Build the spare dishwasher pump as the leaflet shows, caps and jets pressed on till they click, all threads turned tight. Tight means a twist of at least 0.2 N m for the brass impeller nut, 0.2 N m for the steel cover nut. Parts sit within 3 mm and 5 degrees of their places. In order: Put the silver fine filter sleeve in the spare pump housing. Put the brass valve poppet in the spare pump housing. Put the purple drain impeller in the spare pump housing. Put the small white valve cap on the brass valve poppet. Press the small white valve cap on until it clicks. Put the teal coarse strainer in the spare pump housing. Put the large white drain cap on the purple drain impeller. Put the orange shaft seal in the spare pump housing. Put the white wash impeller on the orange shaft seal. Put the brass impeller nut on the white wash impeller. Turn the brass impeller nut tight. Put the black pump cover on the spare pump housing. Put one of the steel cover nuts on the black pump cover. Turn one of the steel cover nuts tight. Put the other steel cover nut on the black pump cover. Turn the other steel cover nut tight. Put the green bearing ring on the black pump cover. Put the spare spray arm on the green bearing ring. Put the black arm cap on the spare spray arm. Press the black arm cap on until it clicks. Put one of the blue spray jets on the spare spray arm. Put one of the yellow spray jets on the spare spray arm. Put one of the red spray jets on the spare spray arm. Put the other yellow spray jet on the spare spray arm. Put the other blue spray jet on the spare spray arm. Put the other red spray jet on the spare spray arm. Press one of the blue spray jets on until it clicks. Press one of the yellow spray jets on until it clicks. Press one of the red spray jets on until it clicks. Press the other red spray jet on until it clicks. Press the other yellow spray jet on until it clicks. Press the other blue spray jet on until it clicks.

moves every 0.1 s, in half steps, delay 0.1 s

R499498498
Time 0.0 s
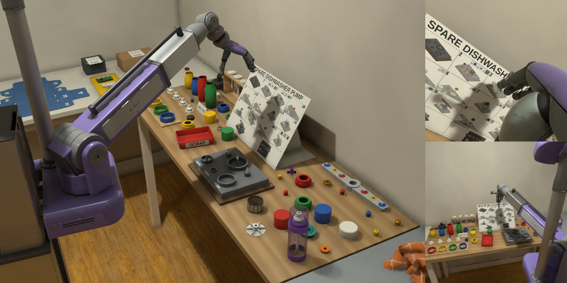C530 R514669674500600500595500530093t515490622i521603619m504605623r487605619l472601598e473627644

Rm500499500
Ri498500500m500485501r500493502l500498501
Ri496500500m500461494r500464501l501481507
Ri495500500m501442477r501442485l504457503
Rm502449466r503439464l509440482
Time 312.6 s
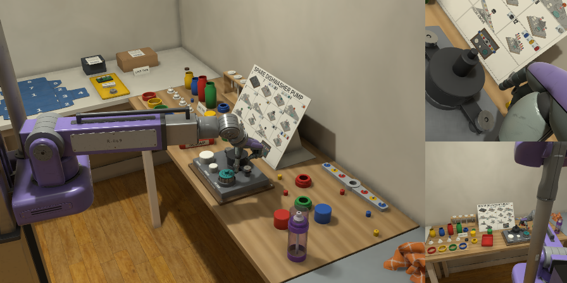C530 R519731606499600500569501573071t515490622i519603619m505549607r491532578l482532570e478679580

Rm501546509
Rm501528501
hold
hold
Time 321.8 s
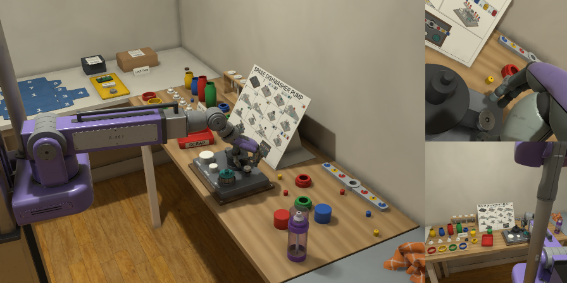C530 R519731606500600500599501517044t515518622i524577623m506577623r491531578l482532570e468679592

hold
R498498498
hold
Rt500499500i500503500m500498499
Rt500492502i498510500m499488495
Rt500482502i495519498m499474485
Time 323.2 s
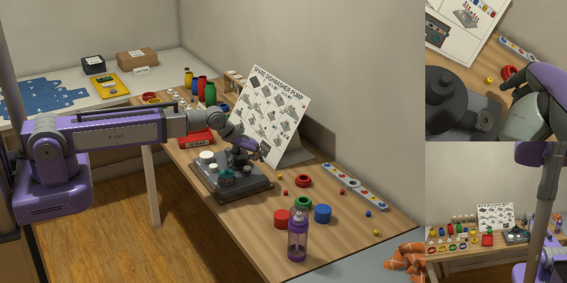C530 R519730606499600500599501516063t515491622i516602619m506536587r491531578l482532570e468678592

R479438538500518500500t500510500i499492502
R464434572500530500500t500511500i499494502
R447440599500540500500t500511500i500494501
R435452609500544500500t500511500i500493501
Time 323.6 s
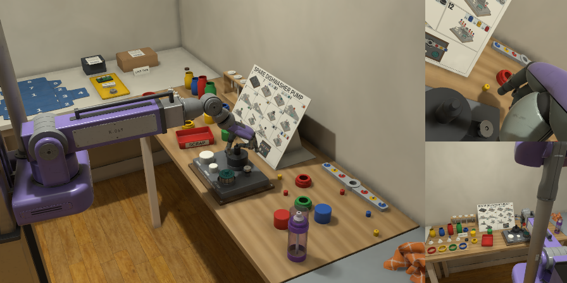C530 R514718617499600500600501501047t515503622i515594621m506536587r491531578l482532570e462668607

R421472605500544500500t500509500i500492501
R409490599500544500500t500507500i500493501
R395506587500544500500i500492501
R389518578502544500500t500501500i500485500m500499499r500500498l501500500
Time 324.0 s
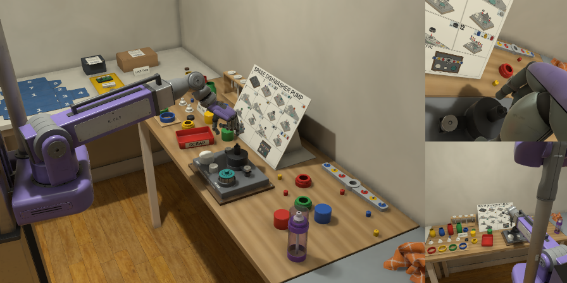C530 R498714638500600500596499470032t515514622i515585622m506536587r491531578l482532570e447666630

R387526567502544502500t500492500i500496500m500500499r500500499l500500501
R391532558502542502500t500495500i500501500
R410528544500534502500t500501500
R431522532500524502500t500504500m500500501
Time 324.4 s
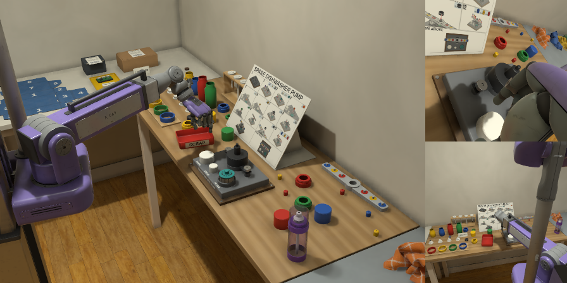C530 R475719652501600500582499443033t515510622i515579623m506536586r491532578l482532570e432670646

R461514518501514504500t500505500
hold
hold
hold
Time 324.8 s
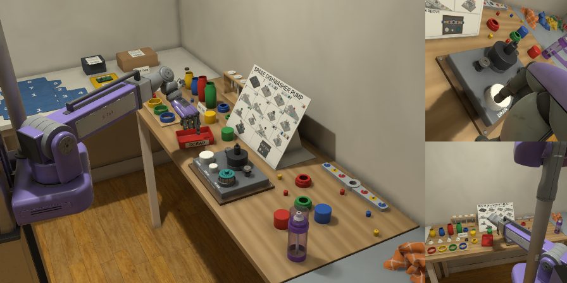C530 R468721655500600500577500436028t515515622i515580623m506536587r491532578l482532570e429672650

hold
hold
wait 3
B501501500
B507506500
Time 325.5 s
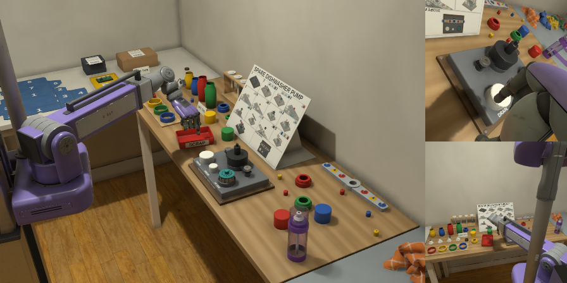C530 R469721655500600500577500436028t515515622i515580623m506536587r491532578l482532570e430672650

R500500498 B518514500
B530524500
B538531500
B545536500
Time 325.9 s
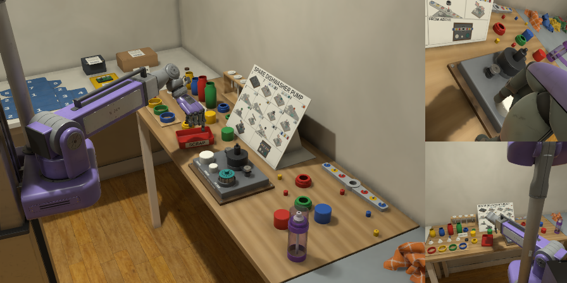C530 R476721666500600500577500436028t515515622i515580623m506536587r491532578l482532570e438672661

B548539500
B549540500
B546538500
B540532501
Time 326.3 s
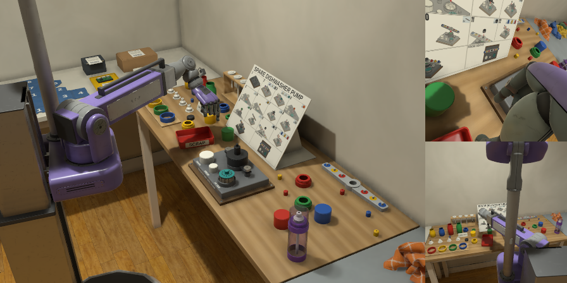C530 R491722688500600500577500436028t515515622i515580623m506536587r491532578l482532570e452672682

B532526501
B522518500
B511509499
hold
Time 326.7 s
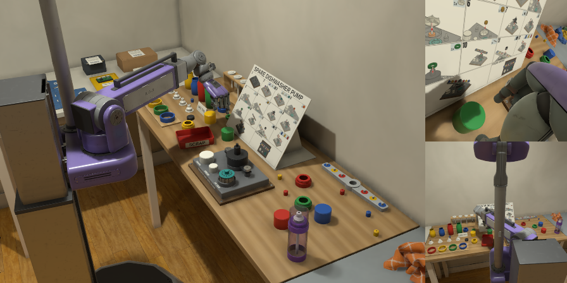C530 R499722698499600500577500436028t515515622i515580623m506536587r491532578l482532570e459672692

hold
hold
hold
hold
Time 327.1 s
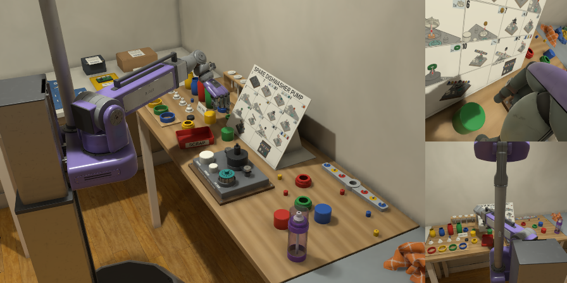C530 R499722698500600500577500436028t515515622i515580623m506536587r491532578l482532570e460672693

hold
R500470498
R500438498
R498404498500504500500
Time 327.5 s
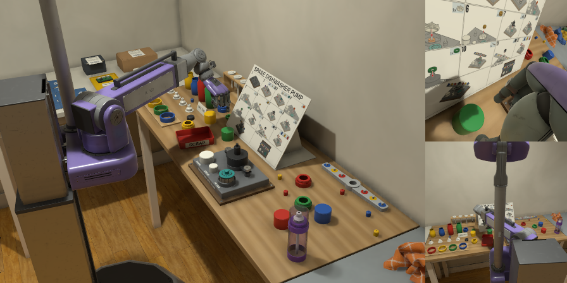C530 R499716698500600500577500437028t515515622i515580623m506536587r491532578l482532570e460667693

R498384498500506500500
R500370498500508500500
R502364500500508500500
R504368517500508500500
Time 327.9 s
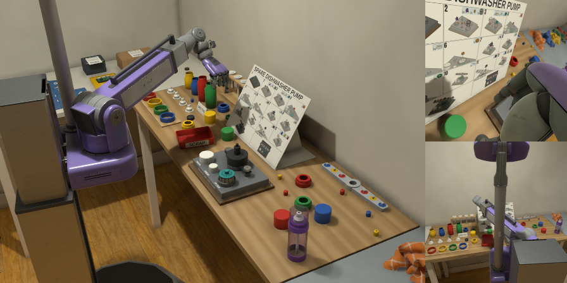C530 R499691698500600500574500433028t515515622i515580623m506536587r491532578l482532570e461647694

R507380543500508500500
R515420581500508500500
R522460613500508500500
R524490630500508500500
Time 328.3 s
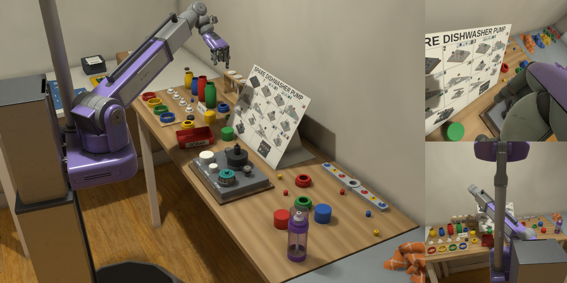C530 R501674714500600500570500429028t515515622i515580623m506536587r491532578l482532570e466631711

R524506630500508500500
R520540611500508500500
R516578585500508500500
R510612549502508500500
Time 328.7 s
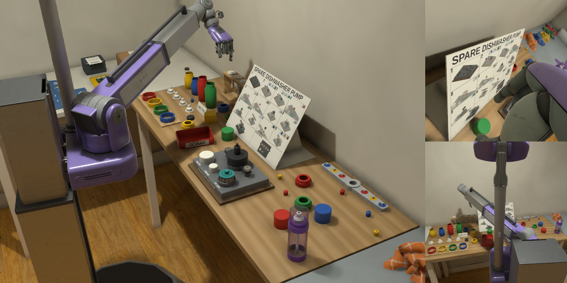C530 R506681737500600499566500425028t515515622i515580623m506536587r491532578l482532570e472637734

R504628517502508498500
R500632498502508498500
R499632496502506500500
R498634498502506500500
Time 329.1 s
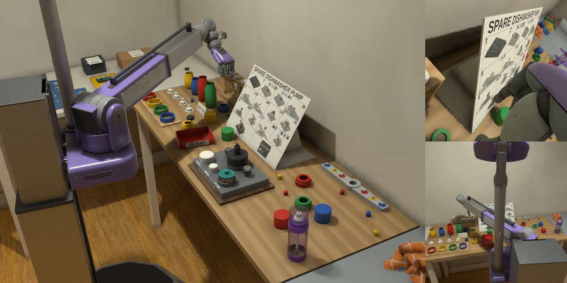C530 R506709739500600500562500421028t515515622i515580623m506536587r491532578l482532570e473660737

R498634498500508500500
R498628498500508500500
R500612498500506500500
R500588498
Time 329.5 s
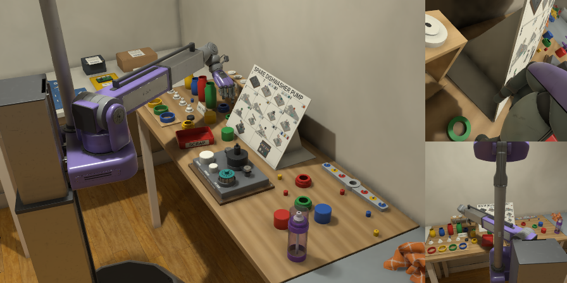C530 R506735739500600500558500418028t515515622i515580623m506536587r491532578l482532570e474683738

R498562498
R498528498
R498508498
hold
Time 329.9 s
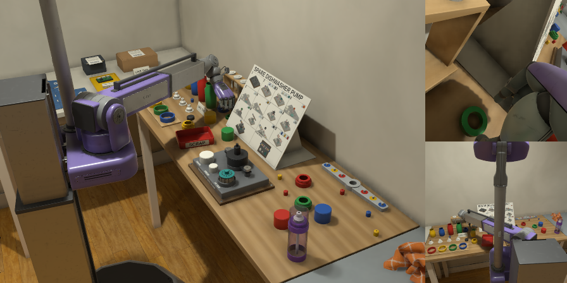C530 R506744739500600500557500418028t515515622i515580623m506536587r491532578l482532570e474691738

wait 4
R500496500
hold
hold
hold
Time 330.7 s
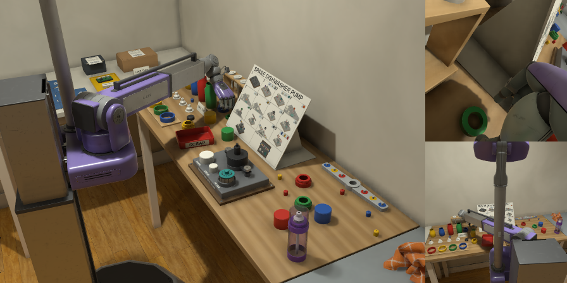C530 R506743739500600500557500418028t515515622i515580623m506536587r491532578l482532570e474690738

R502506498500490500500
R504514501500482500500
R506518501500476500500
R505520503500476500500t500499500i500497500
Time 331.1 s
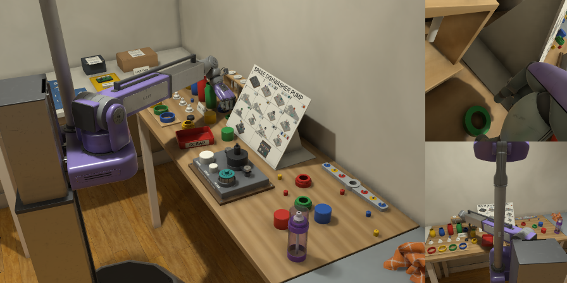C530 R507746740500600500565500424028t515515622i515580623m506536587r491532578l482532570e473692737

R504524501t500502500i500494500
R502526500t500503500
R500518498i500495500
R500506498t500503500i500496500
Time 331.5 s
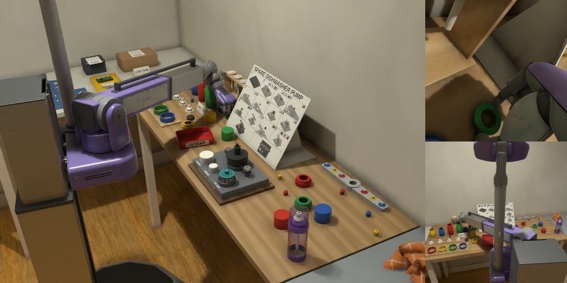C530 R508751740500600499570500429023t515517622i515574623m506536587r491532578l482532570e473697736

Ri500496500
Rt500503500i500496500
Rt500505500i500496500
Rt500502500i500499500
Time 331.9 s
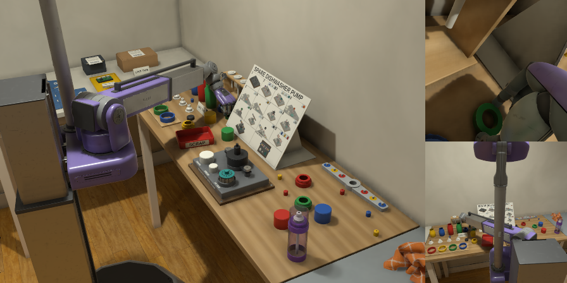C530 R508751740500600500570500429020t515518622i515571623m506536587r491532578l482532570e473697736

Rt500507498i500495499m500500498r500499498l501500499
Rt500511497i501490498m500498496r500499496l502499497
Ri501489498m500498496l502499496
Rt500511498i501488498m500498496r500499496l502499496
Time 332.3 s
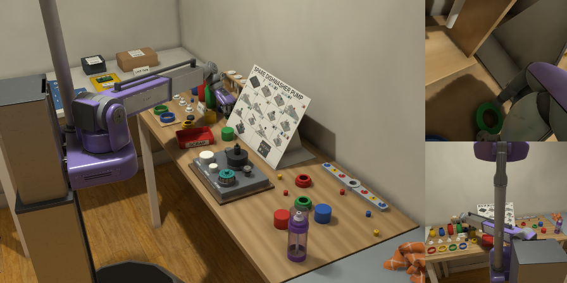C530 R508751740500600500570500429017t515520622i515570623m507535584r491531575l483531568e473697736

Rm500498496r500499496l502499496
R498482498m500498496r500499496l501499496
R498454498i502489499m500499496r500499496l501499496
R498420498502502498500m500499496r500499496l501500497
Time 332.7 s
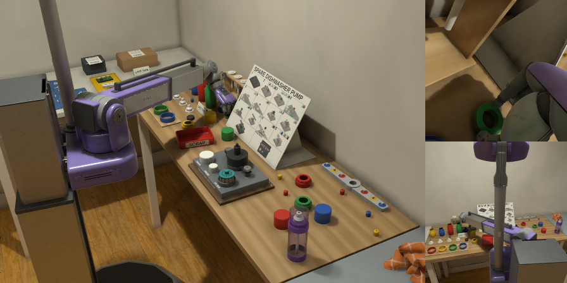C530 R508747740500600500570500429016t515520622i515570623m507533579r492530572l483530562e473694736

R500390498502508498500m500499496r500499496l501500498
R500372498502512498500i501489498m500499496r500499496l501501498
R498364498504512499500m500499496r500499496
R498362498505512497500
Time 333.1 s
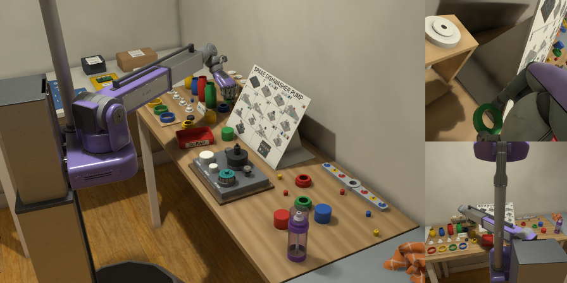C530 R508723740501600502565501424016t515520622i515570623m507532575r492528568l484530559e473673736

R498360498505512497500t501511498m500500497r500500496l500501499
R501360496503514497500
R504360491503514497500
R511364476505512497500m500501498r500500497l500500499
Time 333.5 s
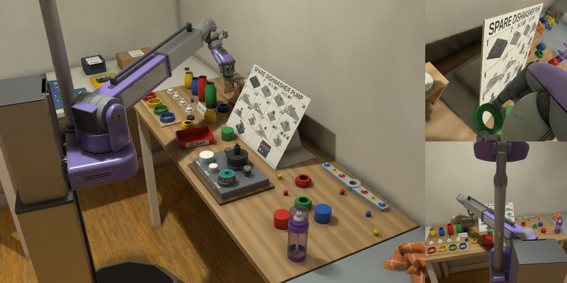C530 R508695740504600505558502419016t515520622i515570623m507532572r492528565l483531557e474648736

R524374458505510495500
R539390435506512493500
R552412413504512493500
R560434395501512494500
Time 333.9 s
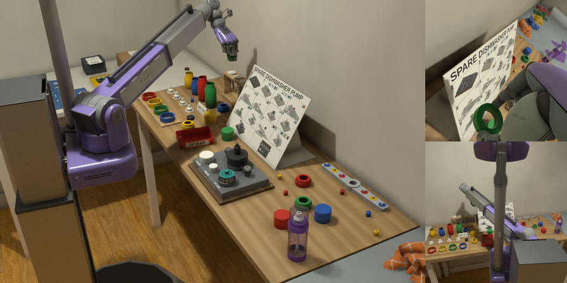C530 R515673728508599508552503414016t515520622i515570623m507533570r492528564l483531556e480630726

R562452385501514496500
R558464378501516496500
R549472374499516496500
R537480369498516498500
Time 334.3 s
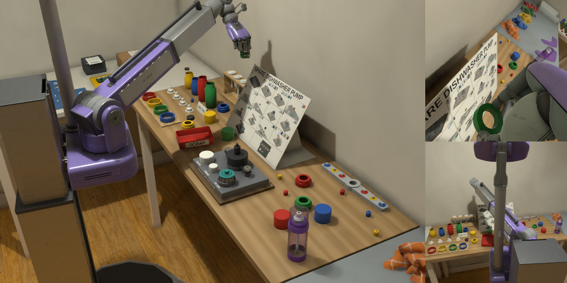C530 R527665704511599508543503410016t515520622i515570623m507533570r492528564l483531556e490623706

R528486365498516498500
R514492362498516498500
R502500361497516497500
R490506362498516500500
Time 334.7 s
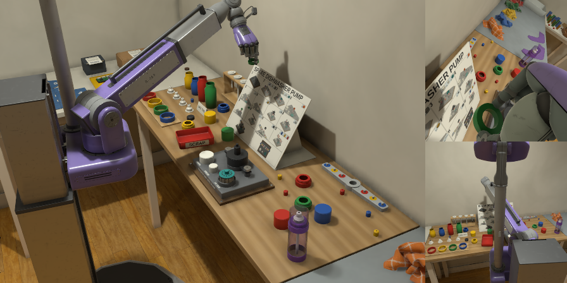C530 R531663677513599506532502405016t515520622i515570623m507533570r492528564l483531556e493623684

R479512362498516500500
R466520366498516500500
R457526372498518500500
R448536376498518500500
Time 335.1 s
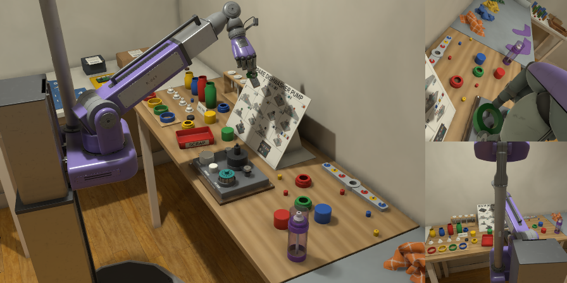C530 R525667650514599504521501402016t515520622i515570623m507533570r492528564l483531556e488627662

R442544383498518502500
R444564393499520504500
R452586412498522508500
R466608433499524512500
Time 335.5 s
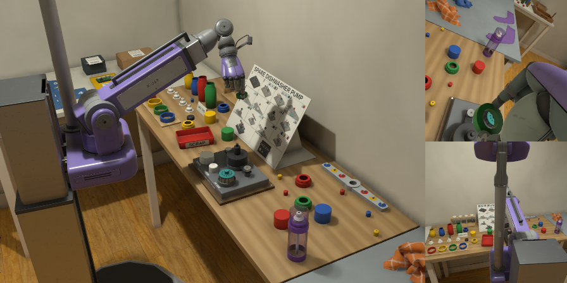C530 R514680628512599503508502400016t515520622i515570623m507533570r492528564l483531556e481639645

R479622458499526512500
R491624477500524510500
R496620491500520510500
R498602498500516510500
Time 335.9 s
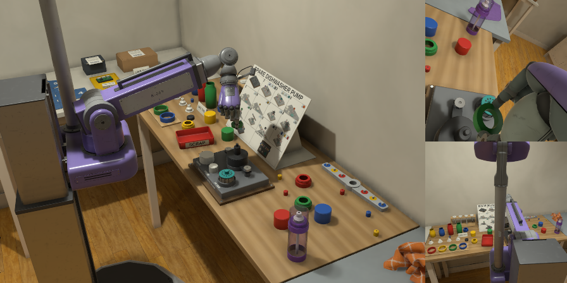C530 R511705622505600501491501400016t515520622i515570623m507533570r492528564l483531556e484659641

R502574500498512510500
R500542500498506508500
R500516498
R498502498
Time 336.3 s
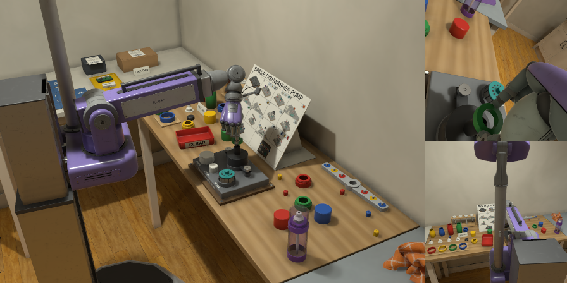C530 R511716623499600500486500401016t515520622i515570623m507533570r492528564l483531556e488667642

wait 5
R500500500
hold
hold
hold
R498502498
R498506498
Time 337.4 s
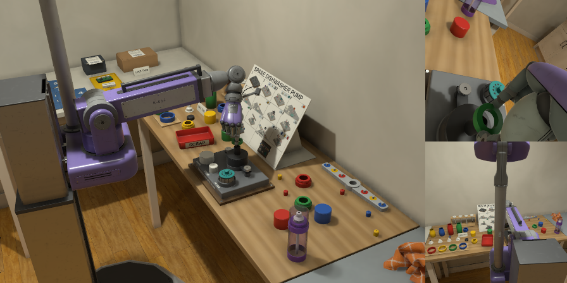C530 R511716623500600500486500401016t515520622i515570623m507533570r492528564l483531556e488668642

R498510498t500511498r500501499l501500501
R500510498
R500510498
R498510498
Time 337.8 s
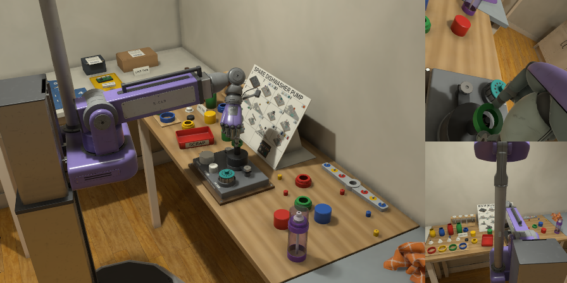C530 R511718623499600500486500401016t515520622i515570623m507533570r492529564l483531556e488669642

R498510498
R500510500
R500510500
R498510498
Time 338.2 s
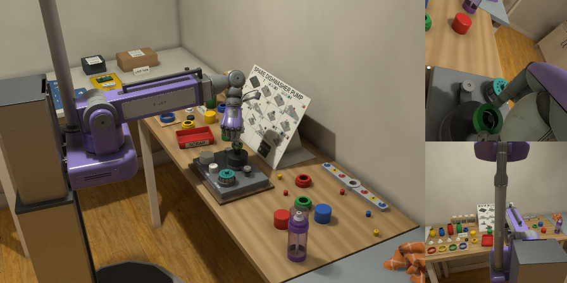C530 R511721623500600500486500401016t515520622i515570623m507533570r492529564l483531556e488671642

R498510498
R498510498
R500510500
R500508498
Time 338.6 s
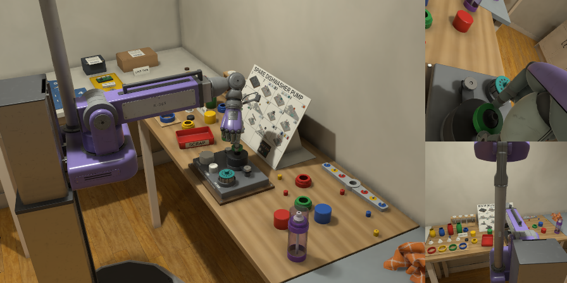C530 R511723623499600500486500401016t515520622i515570623m507533570r492529564l483531556e488673642

R500508498
R498510498
R498510498
R498510498
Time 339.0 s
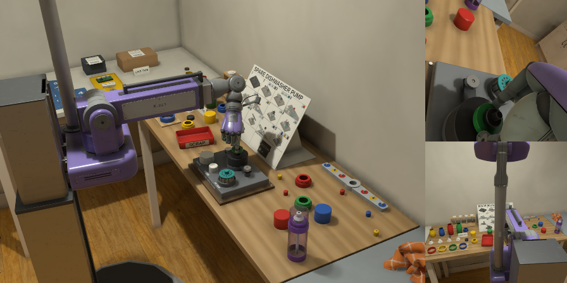C530 R511725623499600500486500401016t515520622i515570623m507533570r492529564l483531556e488675642

R500508498
R500508500
R500510500
R498510498
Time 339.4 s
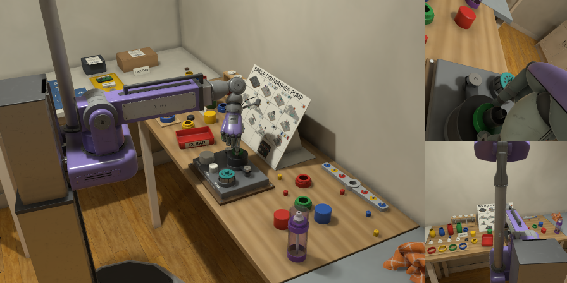C530 R511727623500600500486500401016t515520622i515569623m507533570r492529564l483531556e488677642

hold
hold
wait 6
R500498500t500506499i501494499
R500498500500502500500t500501500i500499500r500500499
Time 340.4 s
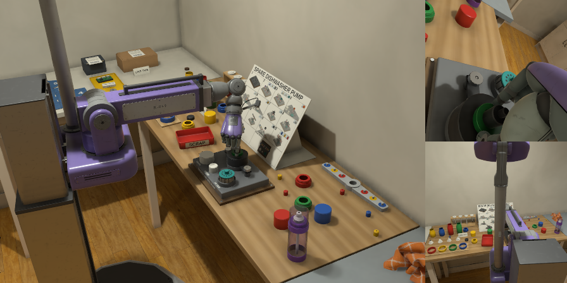C530 R511728623500600500486500401016t515520622i515569623m507533570r492529564l483531556e488677642

Rt500499500i500501500r500499500l501500500
R498498498r499500500l499500500
Rt500499500r500501500l499500500
Rt500499500i500501500r500501500l500500501
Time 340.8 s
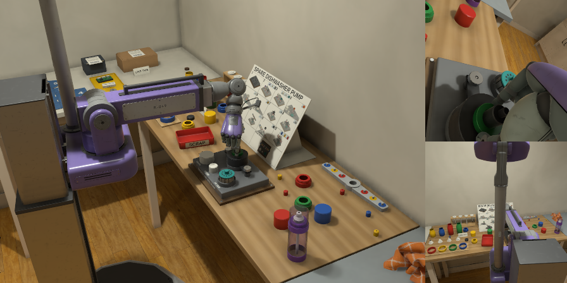C530 R511728623500600500485500401019t515518622i515571623m507533570r492528564l483531556e488677642

Rt500496500i500504500l501500500
Rt500494500i500509500m500501505r500500503l501499505
Rt500496500m500501510r499501506l500501509
Rt500499500m500500510r499501506l500501507
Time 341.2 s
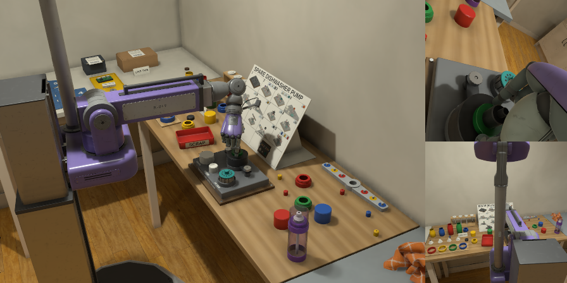C530 R511728623500600500485500401026t515514622i515577623m507533573r492529567l483530558e488677642

Ri500502500m499502510l500501505
R500486498t500498500i500504500m499503507r500501503l500501507
R500460498t500496500i500505500m500501503r500501503
R511440494500492500500t500497500m500501503r500501503l500501506
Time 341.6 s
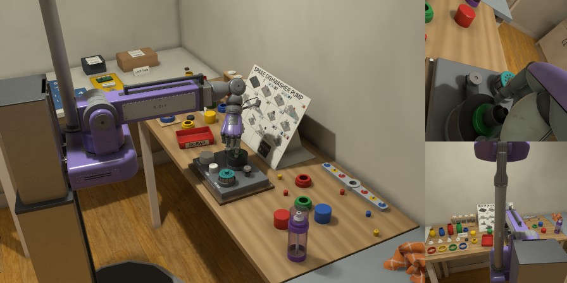C530 R511726623499600500485500401031t515513622i515583623m506535584r492531574l482531566e488674642

R529432490500476500500m500501502r499500502l500501502
R555440483500462500500r500500502l500501502
R583456475500454500500
R605472470500450498500r500500501
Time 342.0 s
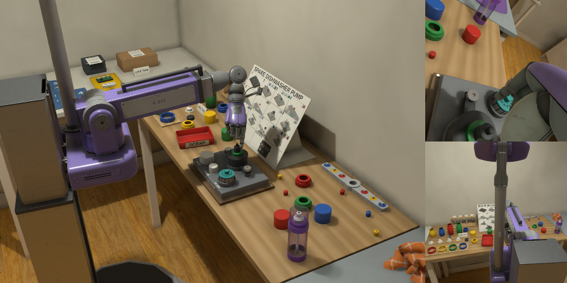C530 R519714620499600500503500400035t515510622i515585623m506536587r491531577l482532570e492665639

R616486468500448498500
R616494466498448498500
R616498466498448498500
R614500468500448498500
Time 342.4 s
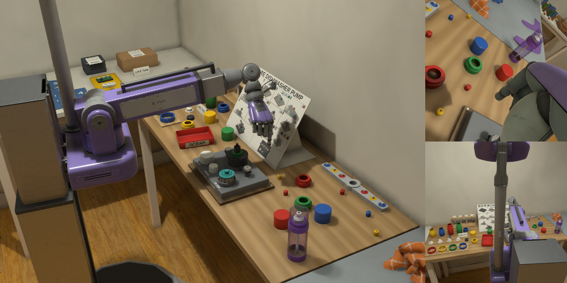C530 R542711614499600500538500408035t515510622i515585623m506536587r491532578l482532570e505663632

R616500466501446496500
R616500466501446496500
R614500466501448496500
R616500466500448498500
